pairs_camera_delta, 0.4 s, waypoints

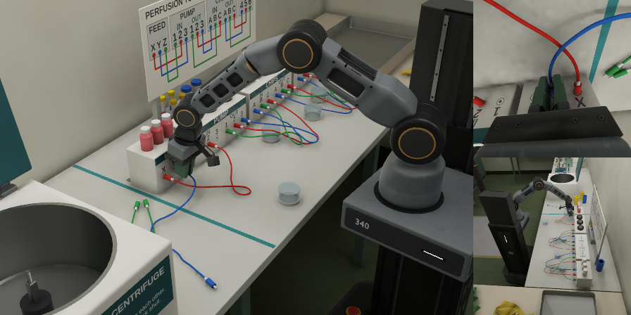R -141 32 1567, -14 78 60, -55 44 -71, 10. Base. Camera 903, -2 -85 -53

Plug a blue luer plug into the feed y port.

position x=-16 y=-6 z=+9 rotation rx=+0.2 ry=+0.1 rz=+0.5 grip=-10 | base forward=+0 left=+0 turn_left=+0.0
